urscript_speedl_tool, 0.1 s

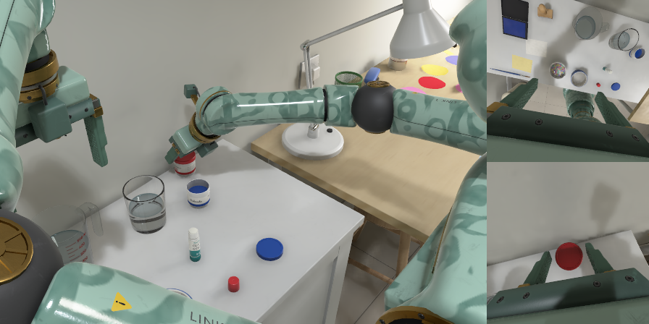R -132 618 855, -43 78 45, 71 -1 70, 66. L -222 351 431, 0 100 0, 68 0 73, 110. Camera 676, 0 60 80, 100 0 0

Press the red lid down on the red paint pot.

speedl(in_tool([0.022, -0.001, -0.022, 0.00, 0.00, 0.00]), a=5) # right
rq_move(103) # right
speedl(in_tool([0.000, 0.000, 0.000, 0.00, 0.00, 0.00]), a=5) # left
rq_move(0) # left
